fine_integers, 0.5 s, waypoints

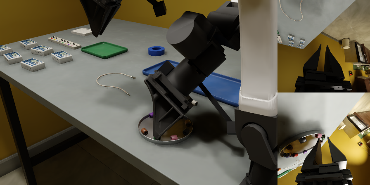R 272 315 22, 48 55 -69, -40 83 39, 24. L 455 293 202, 51 23 -83, -36 93 3, 17. Camera -32 698 358, 61 -65 -45, -75 -66 -5
27218,31481,2188,-3547,24138,6804,2366,45468,29295,20184,-4591,25126,1839,1654

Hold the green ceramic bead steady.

27199,31615,2016,-3553,24128,6889,1451,45461,29304,20178,-4592,25128,1840,1654
